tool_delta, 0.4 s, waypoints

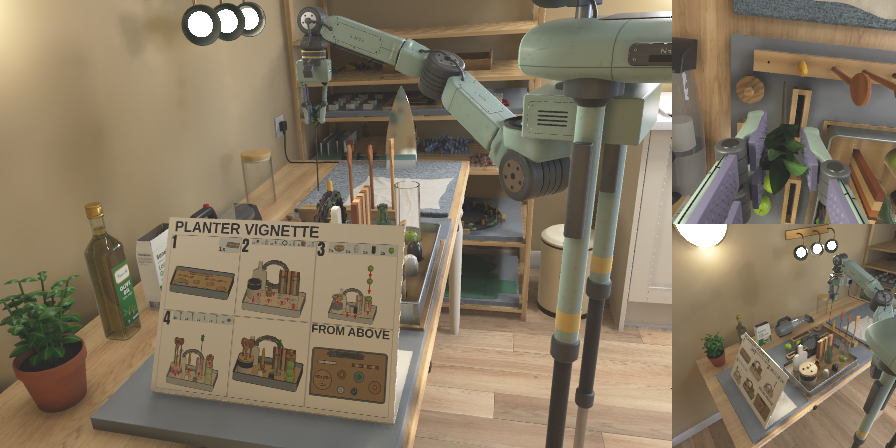R -77 289 1540, -6 100 -2, 98 5 -18, 25. Base. Camera 625, -3 37 93, 100 7 0

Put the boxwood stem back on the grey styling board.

R526463546497501514488 B500500500
